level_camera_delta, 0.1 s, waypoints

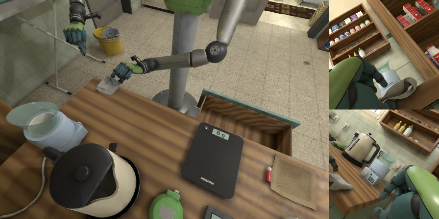R -369 438 613, 12 74 -66, 13 -67 -73, 7, tips 15 31 124, 16 63 125, 6 44 74, -10 40 66, -21 39 60. L -216 509 493, -62 34 -71, 23 94 25, 14, tips 15 -26 125, 15 -68 125, 6 -43 74, -10 -40 66, -22 -39 60. Camera 1388, 2 83 55, 100 -2 0

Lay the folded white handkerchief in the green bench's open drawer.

R500500500t500499500i499501500m501500499r500500499l499500500 L501499501501500500493t500494500i500504500m500500500r500501500l500500500
